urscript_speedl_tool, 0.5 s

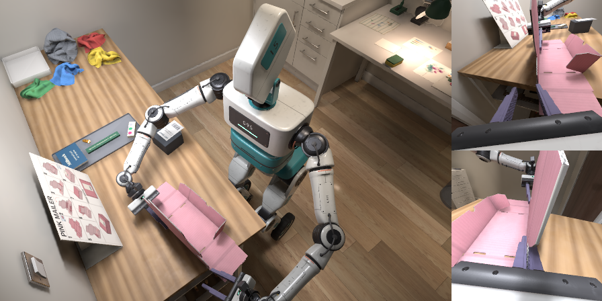R -276 1129 442, 66 47 -58, -68 4 -73, 3. L -89 1129 234, -75 50 45, 51 -1 86, 50. Base. Camera 1157, -2 81 59, 100 3 0

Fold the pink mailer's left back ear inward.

speedl(in_tool([0.000, 0.000, 0.000, 0.00, 0.00, 0.00]), a=5) # right
rq_move(255) # right
speedl(in_tool([0.044, 0.070, 0.078, -0.22, 0.01, 0.12]), a=5) # left
rq_move(155) # left
set_base([0.000, 0.000, 0.000])
